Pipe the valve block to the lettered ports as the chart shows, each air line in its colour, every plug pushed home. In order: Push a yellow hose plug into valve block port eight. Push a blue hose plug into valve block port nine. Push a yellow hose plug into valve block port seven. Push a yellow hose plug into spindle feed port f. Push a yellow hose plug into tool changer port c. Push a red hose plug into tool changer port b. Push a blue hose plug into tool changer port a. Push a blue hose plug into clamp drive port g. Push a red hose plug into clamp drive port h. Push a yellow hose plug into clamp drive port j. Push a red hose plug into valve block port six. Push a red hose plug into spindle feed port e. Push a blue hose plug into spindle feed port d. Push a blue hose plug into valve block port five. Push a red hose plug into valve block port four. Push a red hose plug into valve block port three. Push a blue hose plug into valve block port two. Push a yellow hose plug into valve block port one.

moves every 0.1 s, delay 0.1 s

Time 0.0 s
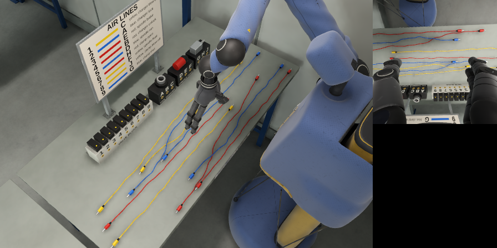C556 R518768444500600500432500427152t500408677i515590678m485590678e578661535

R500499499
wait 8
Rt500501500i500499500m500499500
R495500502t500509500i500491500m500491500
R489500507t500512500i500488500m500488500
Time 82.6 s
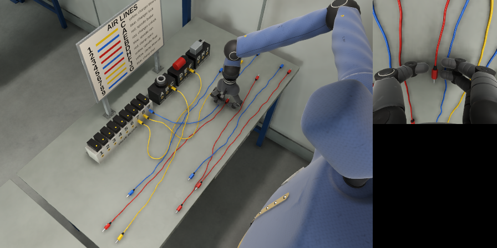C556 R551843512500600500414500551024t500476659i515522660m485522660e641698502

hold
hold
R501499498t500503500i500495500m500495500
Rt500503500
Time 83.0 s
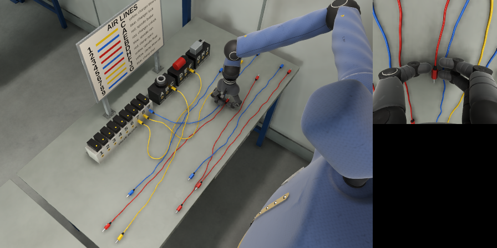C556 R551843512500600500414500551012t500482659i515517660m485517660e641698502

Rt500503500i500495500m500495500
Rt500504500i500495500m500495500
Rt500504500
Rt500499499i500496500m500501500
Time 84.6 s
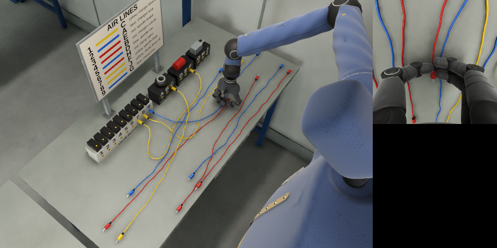C556 R551839511500600501414500551000t500487658i515506660m485512660e642696502

R495473494500494500500t500502499
R491471494500489499500
R485472494500484499500m500497499
R477475494501479499500t500503498i500498499
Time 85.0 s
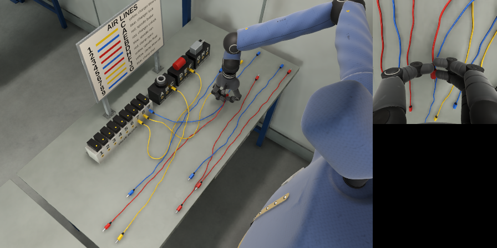C556 R547827509500600501407500536000t500487658i515506660m485512660e642691503

R471480494501476498500i500497499m500497498e472492505
R467484494501474498500t500504498m500497498e463490506
R464489494502474499500m500496498
R464493494502474499500t500505498i500497498
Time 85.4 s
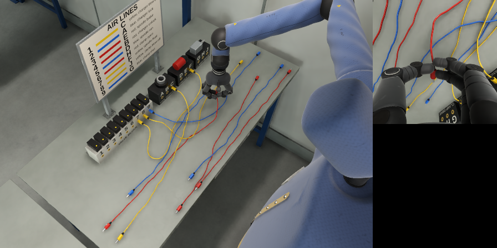C556 R535822508501600502400501504000t500487658i515505660m485512660e632688504

R464494495502474499500m500496498
R464497496502473499500i500496498
R464498497502474499500
R463500498502474500500e462499499
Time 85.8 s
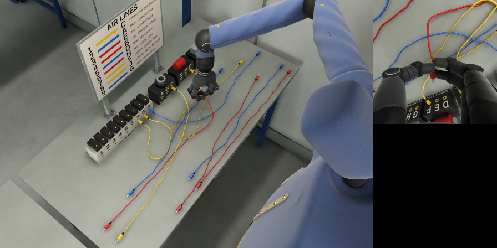C556 R517820506501600505409503460000t500488658i515505660m485511660e612687506

R464502499502474500500e465498499
R464505501502474501500
R465509503502474501500m500496498
R466510507502477501500
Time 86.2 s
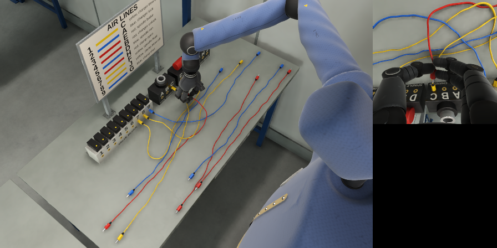C556 R503823507499600507428504431000t500488658i515505660m485511660e601686505

R471516509501484500500e468509495
R476517510501490501500e472509495
R482515510
R489510507
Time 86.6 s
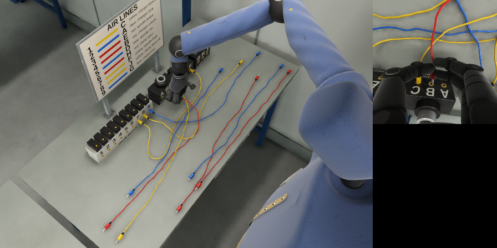C556 R490830512498600507445505417000t500488658i515505660m485511660e587689503

R494507503
R497502501
R499500500
hold
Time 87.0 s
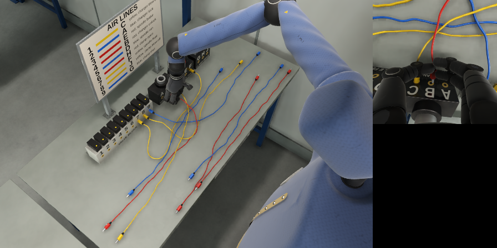C556 R488833514497600508445505417000t500488658i515505660m485511660e583691502

hold
hold
hold
hold
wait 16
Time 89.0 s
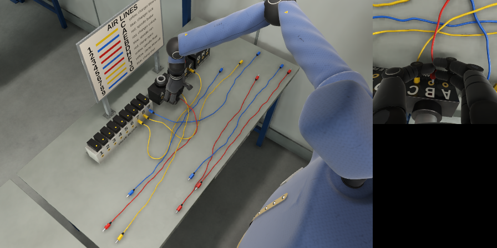C556 R488833514497600508445505417000t500488658i515505660m485511660e583691502

hold
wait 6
R499499499499502499500
R498499500499504498500
R497499501499504497500
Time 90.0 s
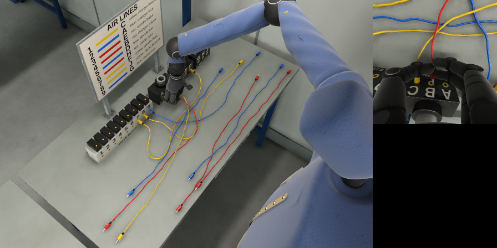C556 R487833514498600507443505418000t500488658i515505660m485511660e582692501

R497499501499504497500
R497500501
R498501501
R498501501
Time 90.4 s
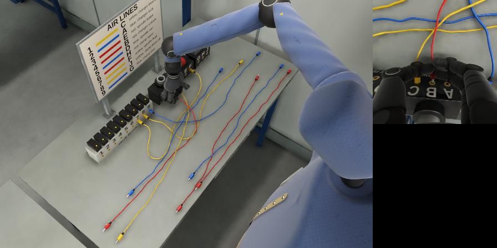C556 R486834515501600506440505421000t500488658i515505660m485511660e578693501

R497500501
R496499501
R496499501
R497499500
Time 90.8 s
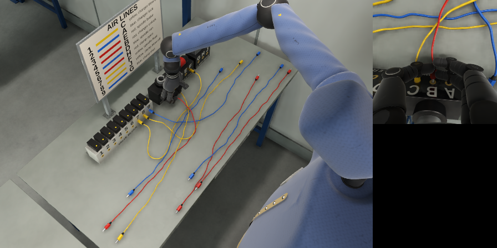C556 R485835516501600506440505420000t500488658i515505660m485511660e577693500

R498498500
hold
hold
R496497502t500505497i500495498m500495498
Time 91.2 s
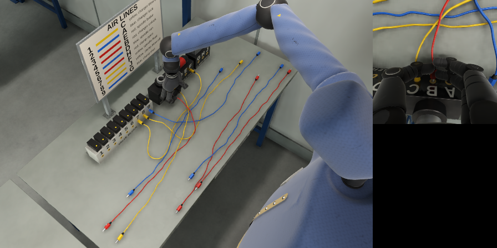C556 R485835517501600506440505421000t500488658i515505660m485511660e576693500

R492497504t500508495i500493496m500492496
R490497505t500509495
R490497506i500493496
R490496506
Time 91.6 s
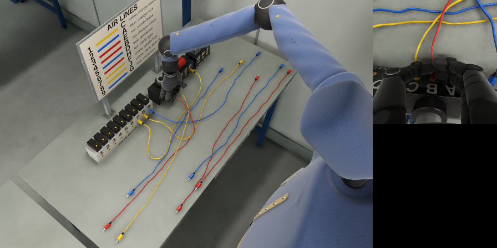C556 R483834518502600506439505421000t500488658i515504660m485511660e574694499

R491497505t500509494i500492496m500491495
hold
R492497504
R496497502
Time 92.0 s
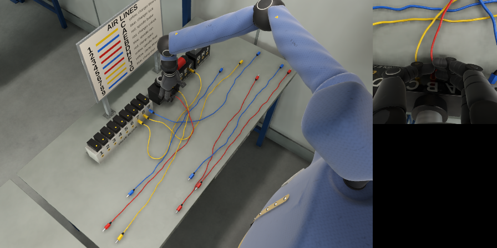C556 R482834518502600506439506421000t500488658i515504660m485511661e573694499

R499497499
R501497498
R502497497
hold
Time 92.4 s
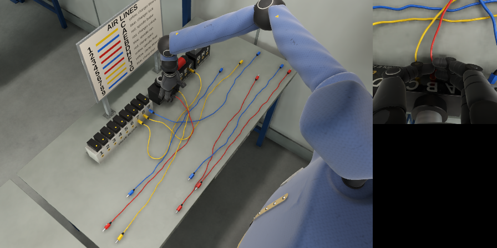C556 R482834518501600506440506421000t500488658i515504660m485511660e575694500

hold
Ri500493496
Rt500504497i500499498m500496497
Rt500495500i500510500m500505499
R502498497t500489502i500517500m500511499
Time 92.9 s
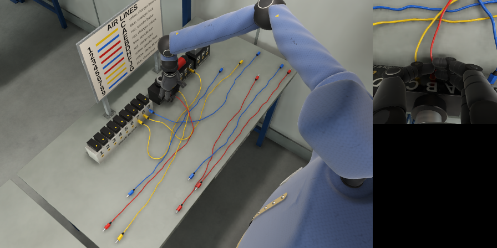C556 R482834518501600506440505420000t500488658i515504660m485511661e575694500

Rt500488501i500517501m500511500
Rt500493500i500510501
hold
Ri500501500
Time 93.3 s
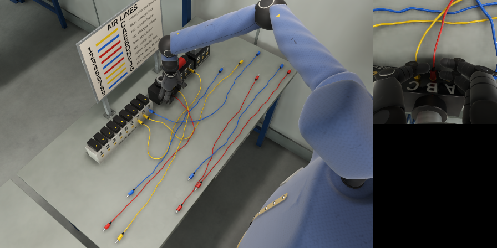C556 R483834518501600506440505420023t500477659i515522660m485522660e575694500

R500498499
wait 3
R501498498
R504494496e501496500
R508488493500501500500
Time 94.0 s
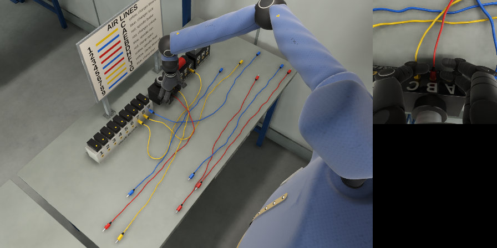C556 R483834518501600506440505420023t500476659i515522660m485522660e576693500

R514480489500502500500
R521476489500504500500
R530475498499511500500
R537478508498518500500
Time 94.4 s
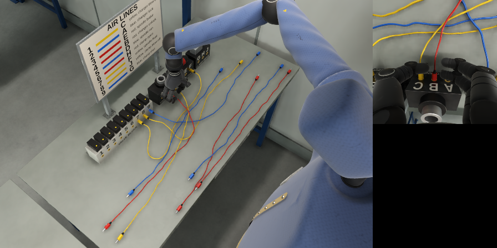C556 R489827514501600506437506423023t500476659i515522660m485522660e583689502

R538484519498524500500e534498506
R538488526498528500500e531499505
R537493529498529500500e531504503
R536494533499530500500e529506502
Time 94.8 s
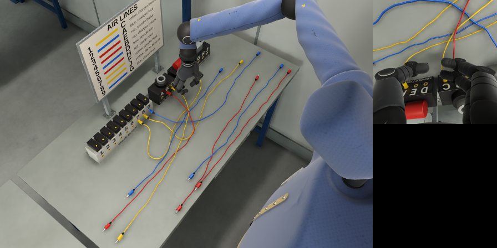C556 R505820521502600504415504448023t500476659i515522660m485522660e599686505

R535496534499530500500e524504501
R534498534499529501500
R533498535500529501500
R534500534500529501500
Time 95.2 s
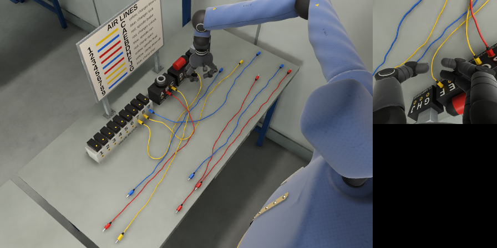C556 R520819537502600501400502490023t500476659i515522660m485522660e613688505

R533501534500529501500
R533503534500528501500e515508499
R530506532500524501500e510508499
R528509529500519501500e505509500
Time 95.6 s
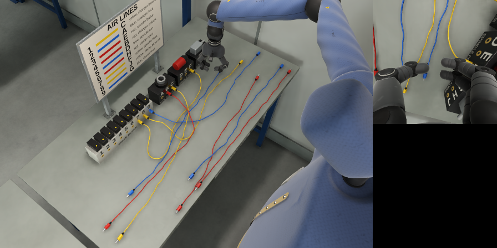C556 R535820552501600499406501534023t500476659i515522660m485522660e622691505

R521512521501511500500
R513514512501505500500
R506513504
R502508500
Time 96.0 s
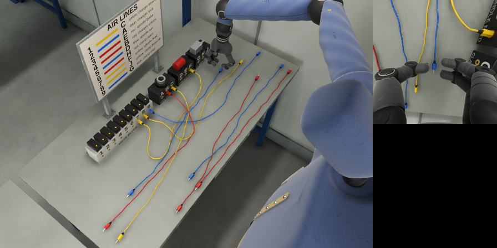C556 R545827562500600499415500552023t500476659i515522660m485522660e625695505

hold
R500499498
hold
hold
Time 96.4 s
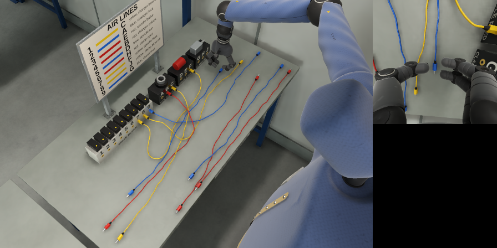C556 R545829563500600499414500552023t500476659i515522660m485522660e625695505

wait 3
R501506500
R502514503501499500500
R502520504
R501521503501499500500
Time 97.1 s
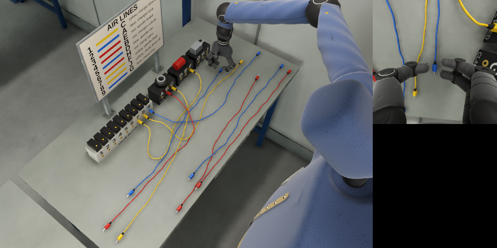C556 R545834564500600500414500551023t500476659i515522660m485522660e622698504

R501519501
R500514499
R501508498
R501504498
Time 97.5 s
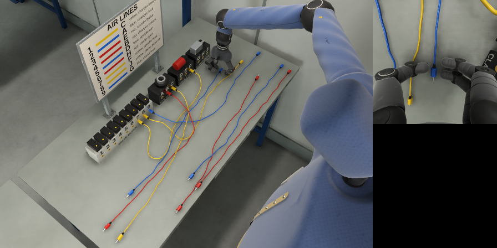C556 R546842565500600500414500550023t500476659i515522660m485522660e620702504

R500501499
hold
hold
hold
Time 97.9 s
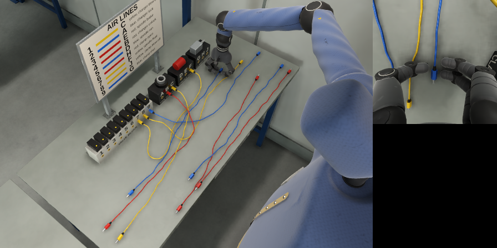C556 R546843565500600500414500550023t500476659i515522660m485522660e620703504

Rt500505500i500495500m500495500
hold
Rt500505500i500495500m500495500
Rt500503500i500495500m500495500
Rt500503500i500495500m500495500
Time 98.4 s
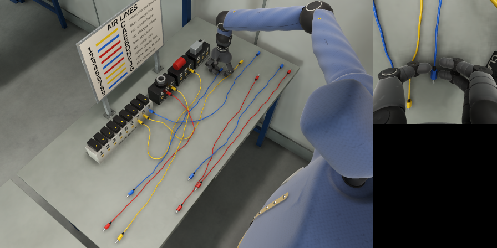C556 R546843565500600501414500550013t500482659i515517660m485517660e620703504

Rt500503500i500495500m500495500
Rt500504500i500495500m500495500
Rt500504500i500495500m500495500
Rt500500499i500499499m500499499
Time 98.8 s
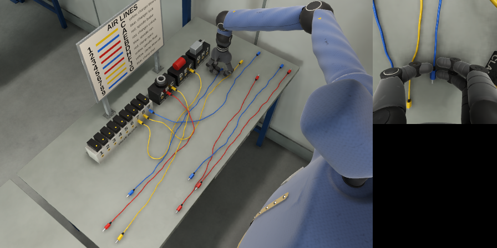C556 R546843565500600501414500550005t500485659i515512660m485513660e620703504

Rt500501498i500500499m500498498
Rt500504498i500498499m500496498
hold
R500496498t500503499
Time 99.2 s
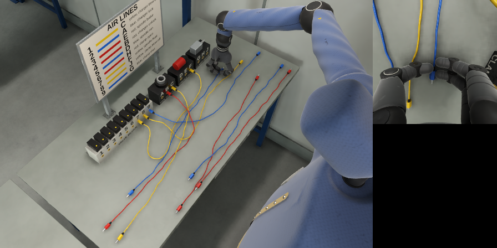C556 R546843565500600501414500550001t500486658i515509659m485512660e620703504

R500492497
R499487497e496496501
R499482496i500498499m500497499e496491502
R498476494500498499500t500503499e498489501
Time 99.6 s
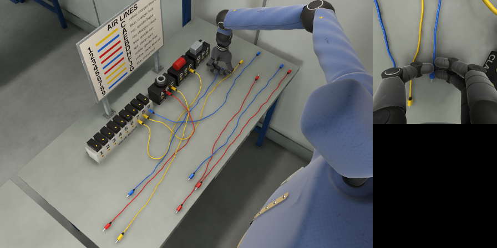C556 R545840564500600501414500550000t500487658i515508659m485510660e621700504

R495470491500496499500t500503498i500498499m500496498
R491469485500491499500t500504498i500497499
R484470477500486499500t500504498m500495498
R477474468500480499500
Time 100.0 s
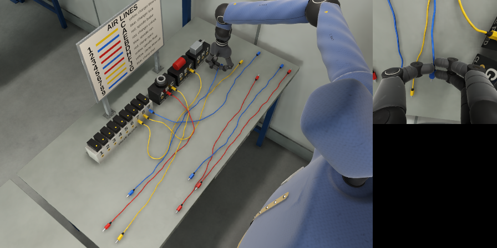C556 R542828560501600501409500541000t500488658i515507659m485510660e624693505

R471480461500476499500t500504498
R468486458500474498500e480490501
R467491456501472498500
R468494456501472499500
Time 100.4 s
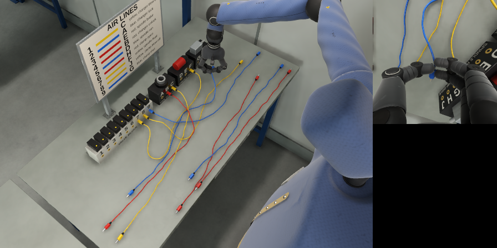C556 R529821543502600503400502505000t500488658i515507659m485510661e618688505

R469496456500473499500t500504498
R469497457501473499500e474498500
R468498456501473499500i500497499e472495499
R466499457501473499500m500495497e470497498
